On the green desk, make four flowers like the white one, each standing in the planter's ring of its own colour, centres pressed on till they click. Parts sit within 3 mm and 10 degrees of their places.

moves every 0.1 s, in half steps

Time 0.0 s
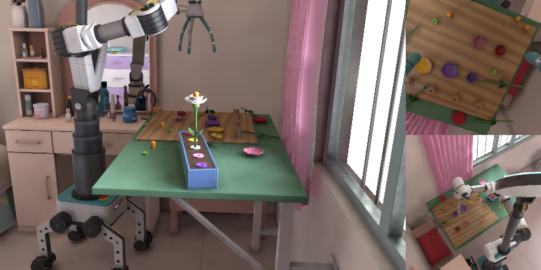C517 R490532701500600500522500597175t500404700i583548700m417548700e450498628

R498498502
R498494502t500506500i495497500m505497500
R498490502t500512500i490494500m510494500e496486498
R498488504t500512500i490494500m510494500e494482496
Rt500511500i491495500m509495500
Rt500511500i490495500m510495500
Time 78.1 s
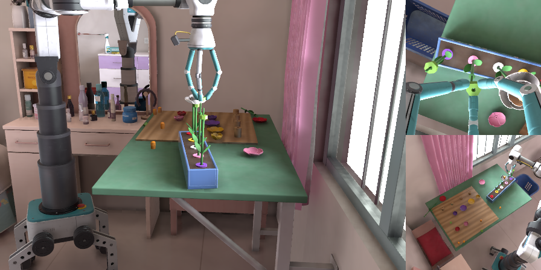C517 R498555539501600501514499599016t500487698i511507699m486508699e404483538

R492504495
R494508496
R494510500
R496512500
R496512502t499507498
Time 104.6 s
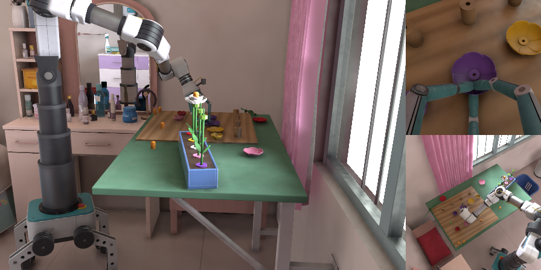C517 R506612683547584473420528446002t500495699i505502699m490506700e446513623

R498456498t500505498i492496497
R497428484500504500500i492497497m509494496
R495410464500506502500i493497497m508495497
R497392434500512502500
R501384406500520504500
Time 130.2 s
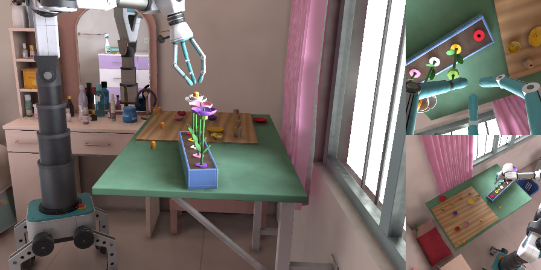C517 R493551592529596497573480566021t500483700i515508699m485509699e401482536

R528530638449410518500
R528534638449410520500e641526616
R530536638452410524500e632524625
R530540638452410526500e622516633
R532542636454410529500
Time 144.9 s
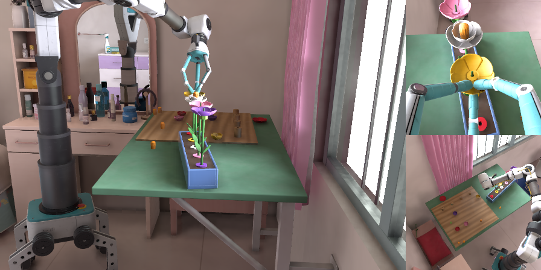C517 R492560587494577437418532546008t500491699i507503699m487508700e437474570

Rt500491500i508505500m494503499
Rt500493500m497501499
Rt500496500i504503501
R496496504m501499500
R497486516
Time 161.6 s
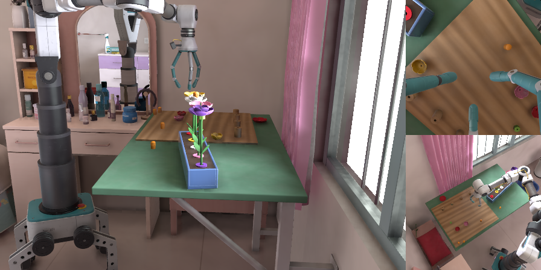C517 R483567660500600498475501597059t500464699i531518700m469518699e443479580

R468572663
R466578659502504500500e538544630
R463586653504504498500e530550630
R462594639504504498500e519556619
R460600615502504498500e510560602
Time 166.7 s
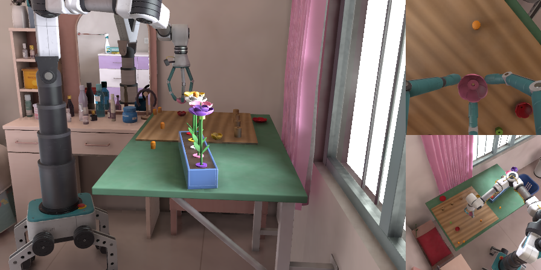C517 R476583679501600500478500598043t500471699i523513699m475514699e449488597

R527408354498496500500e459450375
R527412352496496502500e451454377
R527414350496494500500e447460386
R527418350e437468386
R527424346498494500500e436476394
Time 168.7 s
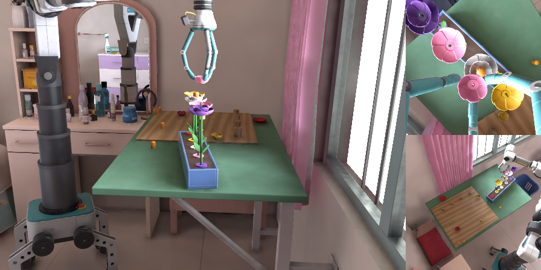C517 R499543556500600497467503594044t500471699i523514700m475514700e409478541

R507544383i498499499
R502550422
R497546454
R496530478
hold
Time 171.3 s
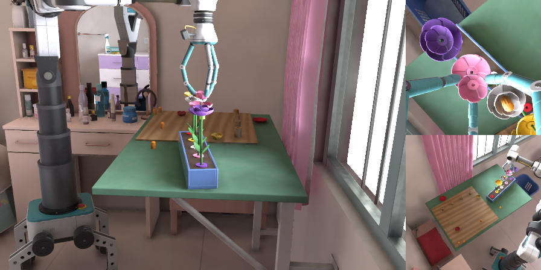C517 R499552541501600495466505594044t500471699i524513699m475514699e405480539

R488510479
R491512489
R496514498
R496512502
hold
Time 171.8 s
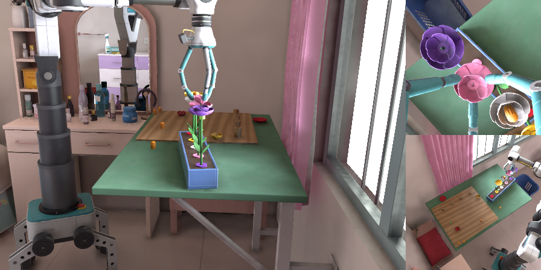C517 R498555539501600495466505594044t500471699i524513700m475514699e404481538

hold
hold
hold
R496502500t500503500i495498499m504497500
R496508500t500508499i489494497m511494498
R496510500t500514496i482490494m518489495
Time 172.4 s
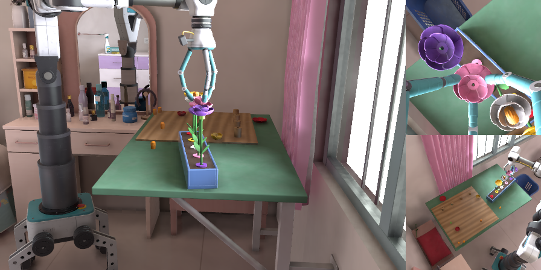C517 R498556538501600495466505594042t500472699i523513699m476514699e404481538

R496510502t500512497i485491495m515491495
Rt500503499i495497499m504497499
Rt500498500i501501500m498501500
R498494502t500497500i502501500m498501500
R498488502t500497500i503501500m498501500
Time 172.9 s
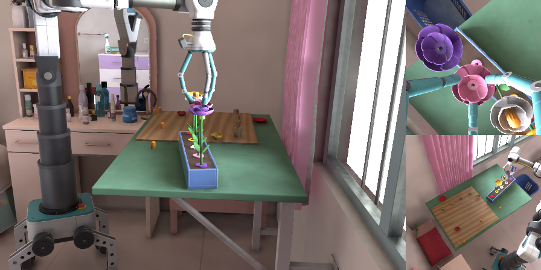C517 R498558539501600495466505594045t500471699i524514699m475514699e404481538

R498484502t500497500i503501500m498501500
R496484502t500494500i506504500m495503500
Rt500494501i507505500m494504500
Rt500495501m495503500
R496494500m497502500
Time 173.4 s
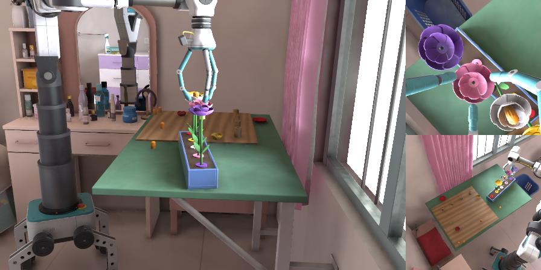C517 R498556539501600495466505594060t500463699i531519699m469518699e404481538

hold
Ri501500500
hold
R496494502
R496476504
R499452508
R504420526
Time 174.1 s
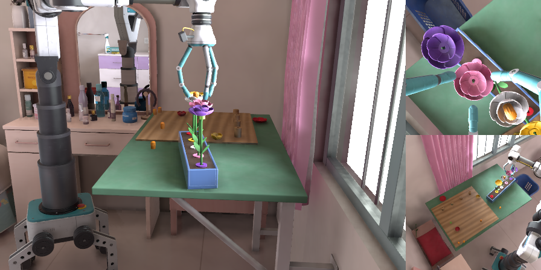C517 R498552539501600495466505594062t500462700i533519699m467519699e404481538

R512400549502498500500
R525406588
R535432624502498502500
R545474649502498502500
R548512663502498502500t500502500i499499500m501499500
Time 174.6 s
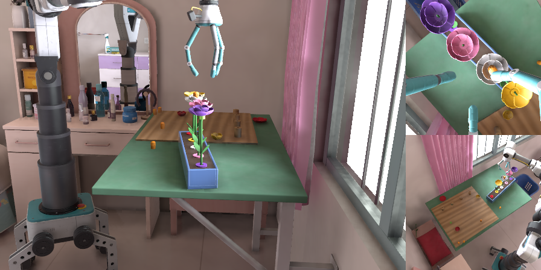C517 R505539558501600496465503594063t500462700i533519699m467519699e412478543

R546544665502498502500t500505499i494497499m506497499e573498563
R542566663504498500500t500501500i499499500m501499500e571504563
R538582658504498500500e567510563
R535594652504498500500i502501501e563520568
R529604646504498500500e565526571
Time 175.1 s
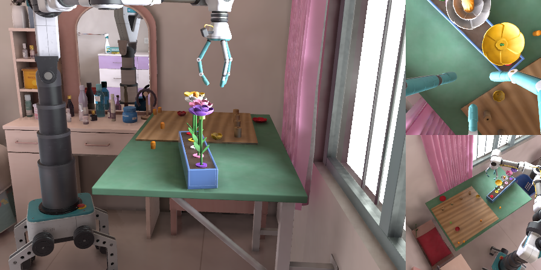C517 R513553588500600498464502593059t500464700i531518699m469518699e425479555

R524614641
R518622635504498500500
R512628629
R505636622
R496638613
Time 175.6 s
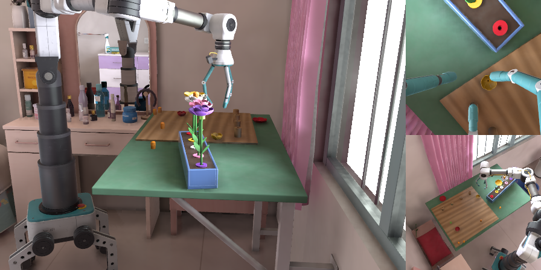C517 R517575611499600499463500593059t500464700i531518700m469518699e437486569

R489632597e531556564
R484618579502498498500e520548551
R482592557
R483568537
R488540521
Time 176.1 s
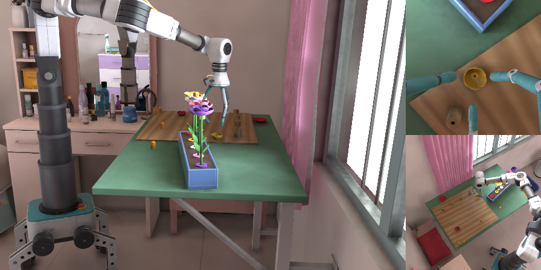C517 R515598626499600500462500593059t500464700i531518700m469518699e441495579

hold
R494506504
hold
hold
hold
R498512500500498498500
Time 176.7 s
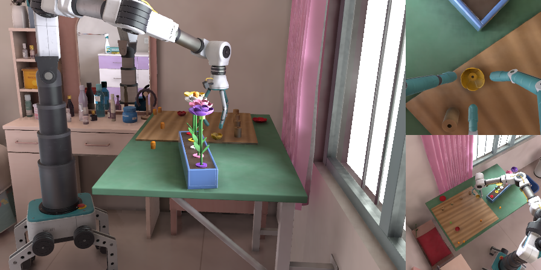C517 R515600627500600500462500592059t500464700i531518700m469518699e441496579

R498528500500494498500
R498542500
R498548500500494498500t500502500i498499500m502500500
R498544502t500505499i494497499m505497499
R498536502t500502500i499499500m501500500
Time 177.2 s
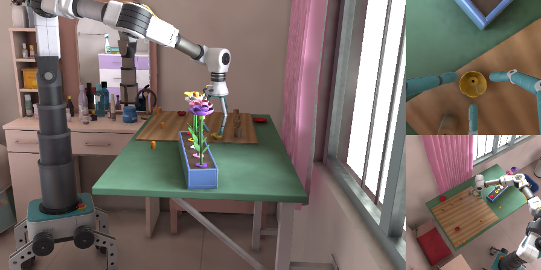C517 R515606627500600500459500591057t500465700i530517700m469518699e441500581

R498522500
R496512500
R496502502500500500500t500499500
Rt500503500i497499500m502499500
Rt500505500i495498500m504498500
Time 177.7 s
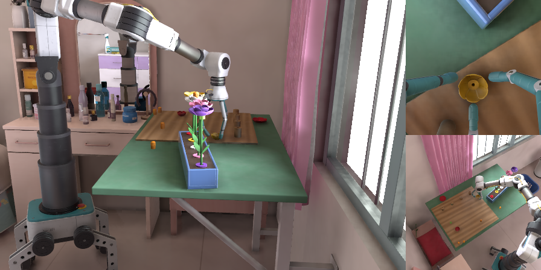C517 R515611627500600500459500591055t500466699i529517700m470517699e441502582

hold
R498496500t500505500i496497500m504498500
Rt500504500i496498500m504498500
Ri497498500m504498500
Rt500503499i495497499m504497499
Rt500505498i492495497m507495498
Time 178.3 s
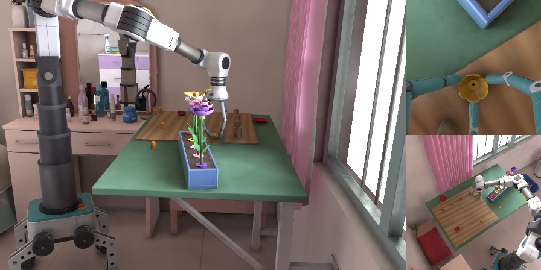C517 R515610627500600500459500591044t500472700i524514700m475515700e441502582

hold
Ri493496498m506496498
Ri494496498m507497498
hold
Ri495496499
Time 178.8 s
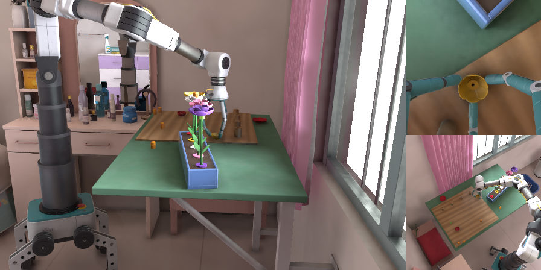C517 R515610627500600500459500591043t500473699i523514699m475515699e441502582

hold
hold
R496478500t500504500i494497499m504497499
R496454500t500503500i495498499m503497499
R498416498500502500500e496460478
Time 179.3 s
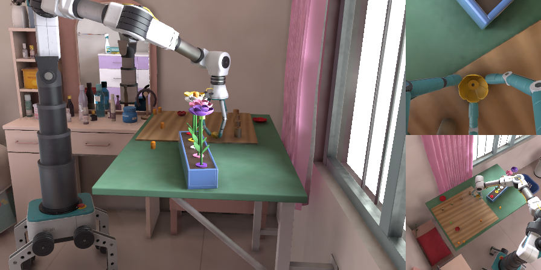C517 R515608627500600500459500591043t500473699i524514699m475515699e441501581

R495382492500508500500t500502499i497498499m503498499e494446468
R489356481500516500500e486436453
R481342465500526500500m503499500e478434441
R472340446500538502500t500502500
R467342430500546502500i498499500
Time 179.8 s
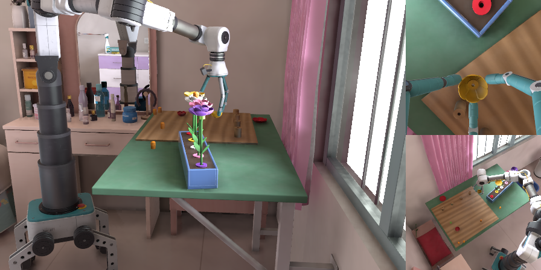C517 R513583623501600500470500595044t500472699i524514699m474515699e438489571

R460352417502556502500
R455362407502562502500
R450374395502568502500i497498499m502498499
R448384388500572502500
R445402380500576504500
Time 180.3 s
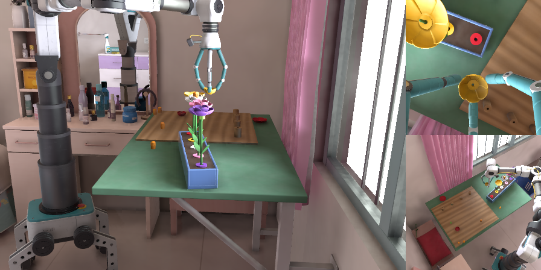C517 R505557605501600502510498599044t500472699i524514699m474515699e426481555

R445422376500576504500
R451454381502572504500
R460482395500562502500
R472510422500544502500
R484524451
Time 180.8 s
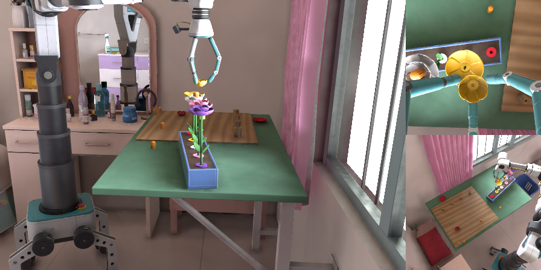C517 R497549584500600502550498587044t500472699i524514699m474515699e412480543

R492522477500512500500
hold
hold
hold
hold
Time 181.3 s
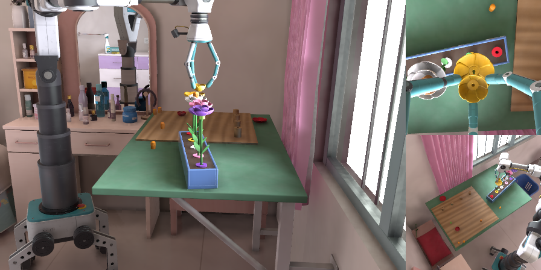C517 R496552580500600502557498582044t500472699i524514699m474515699e410480542

R484500503498494500500
R470504506500490500500
R468510506500490500500
R476512506i498499500m503499500
R488516503
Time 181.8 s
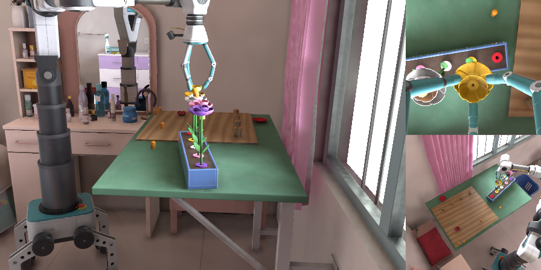C517 R492554580500600502553498585044t500472699i524514700m474515699e408481540

R494516504
Ri498498499
R496504502
hold
hold
R498502502t500504499i495498499m504497499
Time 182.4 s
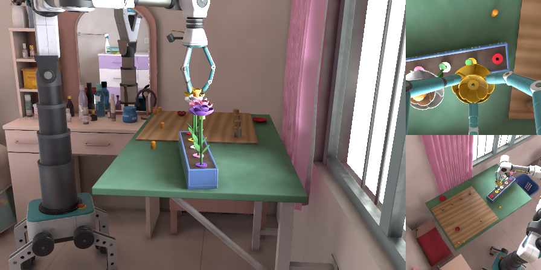C517 R492556581500600502553498585044t500472699i524514699m475515699e408481540

R496508502t500509498i489494497m511493497
R496512502t500515496i481490494m518489494
R496510500t500512497i485491495m516491495
Rt500503499i496497499m505497499
Rt500498500i502500500m499501500
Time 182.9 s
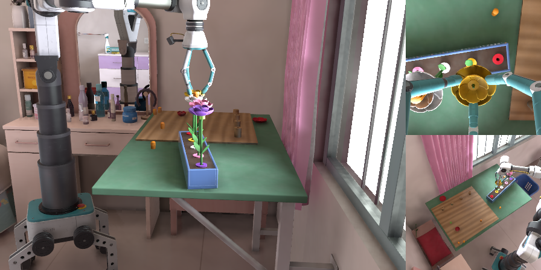C517 R492558581500600502553498585042t500474699i523514699m475514699e408481540

R498494502t500497500i502501500m498501500
R498490502t500497500i502502500m497502500
R498486502t500497500i502502500
R496484502t500494500i505503500m495503500
Rt500493500i507503500m495503500
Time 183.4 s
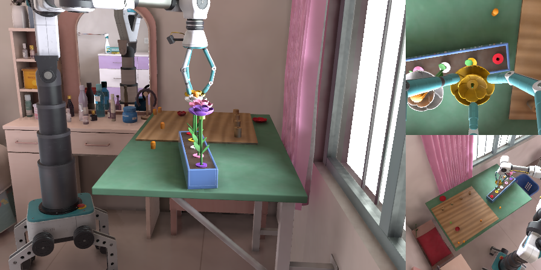C517 R492557580500600502553498585051t500468699i527516699m472517699e408481540

hold
hold
Rt500499501
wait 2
R498478502
R496456502500498500500
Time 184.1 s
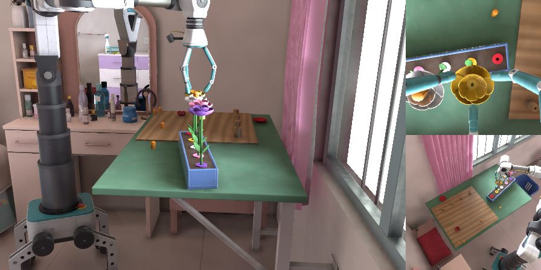C517 R492556581500600502553498585062t500462700i532518699m468519699e408481540

R488426507500492500500
R475410512500484500500
R457420521498468498500
R442446530498450498500
R425494542498430500500
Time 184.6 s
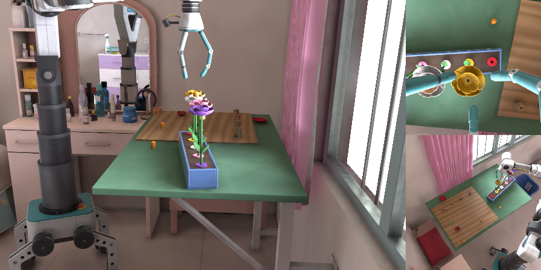C517 R488543583501600502541498591062t500462700i532518699m468519699e406480539

R415534546498418500500t500503500i498499501m502499501
R411572551498412500500t500509500i493496501m507496501
R411594549498412500500t500513499i490494500m510494500
R415610548500414500500t500512500i489494500m511493500
R419620546500416500500t500504499i495497499m505497499
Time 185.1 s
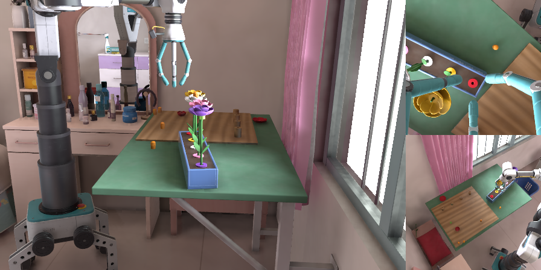C517 R472555592500600500486500599039t500475699i523513700m477513700e399481535

R423628544500420500500t500508498i489494497m511493497
R425634540500424500500t500501500i499500500m501499500
R428636535500430500500t500506499i493496498m507496498
R434638529500436500500t500498502i503502502m497502502
R443628522500448500500t500499501i502501501
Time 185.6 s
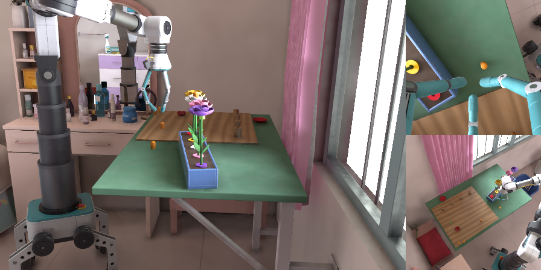C517 R459581599500600500440500580023t500481698i515509698m485509698e398484535

R453614516500460500500
R467588508500474498500m499501500
R478564504
R488538499
R492518499502496500500
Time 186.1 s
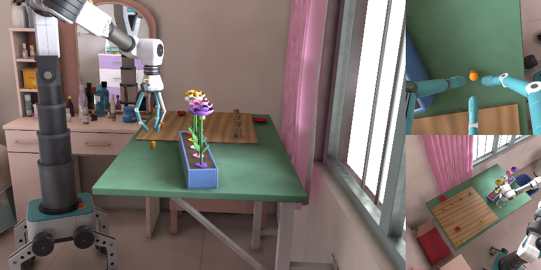C517 R453598601500600499427501568030t500479700i519511699m482511699e400487536

hold
hold
R498498502500500500500
hold
R498500502
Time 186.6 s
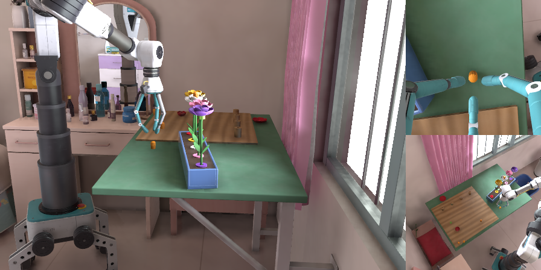C517 R453599601500600500426500567030t500479700i519511699m481511699e400487536

R498514500
R498532500500502498500
R498548500
R500554502t500501500i499499500m501499500
R498550502t500505499i495497499m505497499
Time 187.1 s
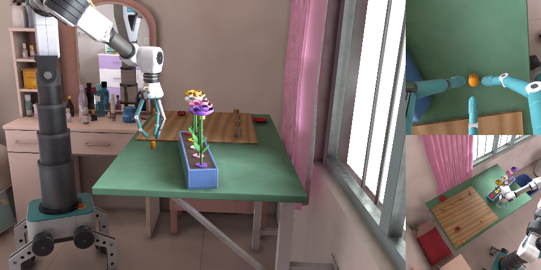C517 R453606600500600500426500568030t500479700i519511699m482511699e402489537

R498542500t500501500i499499500m501499500
R496528500
R498514500500500500500
hold
Rt500503500i498499500m502499500
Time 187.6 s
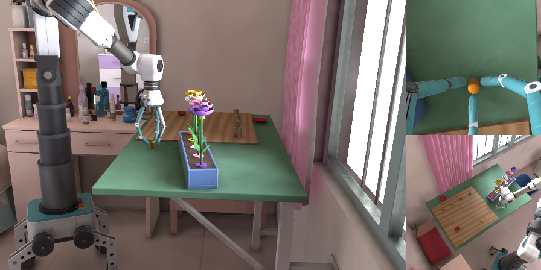C517 R453611600500600500427500568027t500480700i517510699m483510699e404491538

Rt500505500i496498500m504498500
Rt500505500
Rt500505500i496498500m504498500
Rt500505500i496498500m504498500
Rt500501500i499500500m501500500
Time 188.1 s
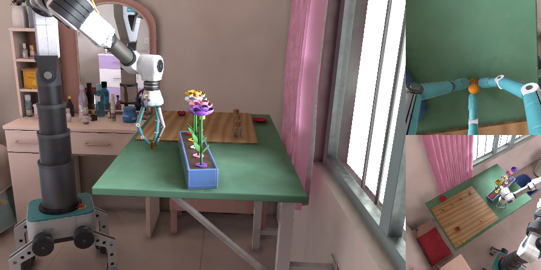C517 R453612600500600500427500568016t500487700i513507700m487507700e404491538

Rt500504498i495497498m505497498
R496498502t500508497i490494496m510494496
Rt500511496i486492494m514492494
Rt500509497
hold
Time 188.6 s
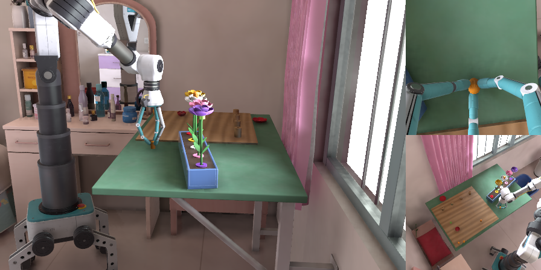C517 R453612600500600500427500568013t500489699i512507699m489507699e404491538

Rm512493495
hold
hold
hold
hold
R500498500
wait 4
R498478502
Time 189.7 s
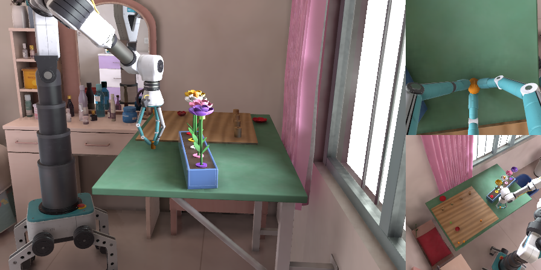C517 R453612600500600500427500568013t500488699i512507699m489507699e404491538

R498456500
R504418496
R509388487500502500500
R520362472500504500500
R529350456498506500500
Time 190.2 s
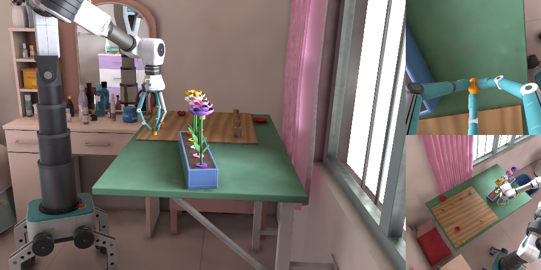C517 R455594598501600500427500569013t500488699i512507699m489507699e399487535

R535348437498508500500
R540354423500510502500
R546362410500510502500
R551370400500512502500
R554378390500514502500
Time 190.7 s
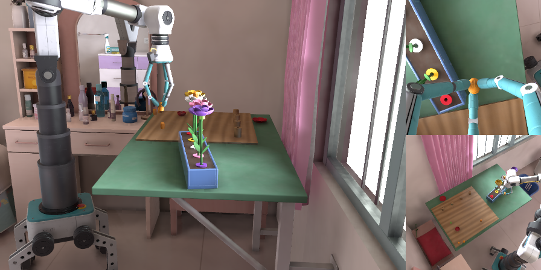C517 R463570584501600500431500573012t500488699i512507699m489507699e389480531

R558386383500516502500
R561396375500516500500e492498495
R563404371500516500500e506502502
R566414367500518500500e519504507
R568424363498518500500e531504512
